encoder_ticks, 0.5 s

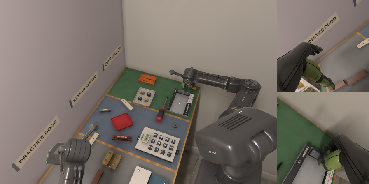R joints 106 105 -113 104 54 -82 91, 294 -632 896, 1 12 -99, 6 -99 -12, 3, tips 16 33 124, 16 57 126, 6 45 62, -10 43 56, -22 41 51. L joints 93 36 -68 103 64 -96 61, 526 129 1100, 0 0 -100, -100 0 0, 96, tips 15 12 123, 21 -106 124, 4 -106 125, -13 -107 122, -28 -104 102. Torso joints 404. Base. Camera 149 303 1803, 32 -62 -71, -89 -46 0
3252,3246,765,3228,2660,1117,3080,3,16,33,124,16,57,126,6,45,62,-10,43,56,-22,41,51,3102,2459,1274,3225,2772,955,2737,96,15,12,123,21,-106,124,4,-106,125,-13,-107,122,-28,-104,102,404,0,0,2048

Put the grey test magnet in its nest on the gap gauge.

3236,3254,765,3249,2621,1125,3105,0,17,44,121,18,47,122,6,45,62,-10,43,56,-21,41,51,3102,2460,1274,3225,2772,956,2737,96,15,12,123,21,-106,124,4,-106,125,-13,-107,122,-28,-104,102,404,0,0,2048
